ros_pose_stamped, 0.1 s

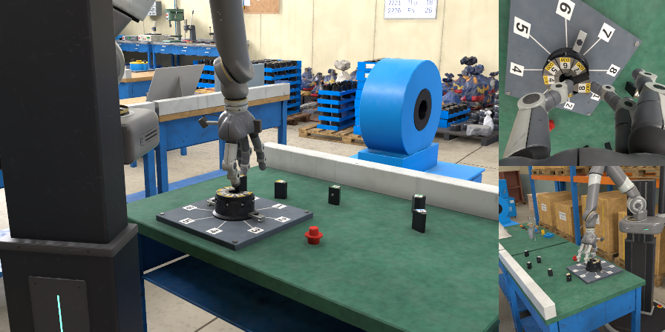R 356 -237 113, 9 -1 -100, 98 -20 9, 26, tips 0 -26 176, 30 96 176, 0 24 177, -30 96 176. Base. Camera -995 -504 512, 95 17 -26, 17 -98 -1
pose: {position: {x: 0.3560, y: -0.2375, z: 0.1128}, orientation: {x: 0.773, y: 0.633, z: 0.030, w: 0.033}}
gripper: {position: 0.0264}
thumb: {thumb_x: 0.0000, thumb_y: -0.0260, thumb_z: 0.1758}
index: {index_x: 0.0303, index_y: 0.0957, index_z: 0.1757}
middle: {middle_x: 0.0000, middle_y: 0.0237, middle_z: 0.1774}
ring: {ring_x: -0.0303, ring_y: 0.0959, ring_z: 0.1758}
base: {forward: 0.0000, left: 0.0000, turn_left: 0.000}

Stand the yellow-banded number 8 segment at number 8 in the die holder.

pose: {position: {x: 0.3555, y: -0.2371, z: 0.1093}, orientation: {x: 0.773, y: 0.633, z: 0.029, w: 0.034}}
gripper: {position: 0.0118}
thumb: {thumb_x: 0.0000, thumb_y: -0.0144, thumb_z: 0.1722}
index: {index_x: 0.0303, index_y: 0.0956, index_z: 0.1758}
middle: {middle_x: 0.0000, middle_y: 0.0072, middle_z: 0.1718}
ring: {ring_x: -0.0303, ring_y: 0.0956, ring_z: 0.1759}
base: {forward: 0.0002, left: 0.0000, turn_left: 0.000}
